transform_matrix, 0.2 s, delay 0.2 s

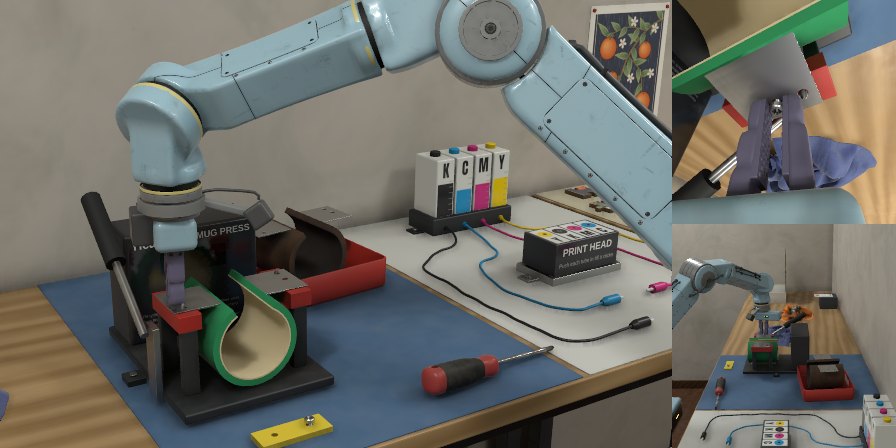R 466 459 126, 1 0 -100, -98 21 0, 10. Camera -409 760 497, 83 -47 -31, -49 -87 0
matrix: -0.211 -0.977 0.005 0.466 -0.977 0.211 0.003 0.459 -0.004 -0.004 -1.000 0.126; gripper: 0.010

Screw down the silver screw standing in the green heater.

matrix: -0.891 -0.455 0.008 0.468 -0.455 0.891 -0.001 0.463 -0.006 -0.004 -1.000 0.126; gripper: 0.000
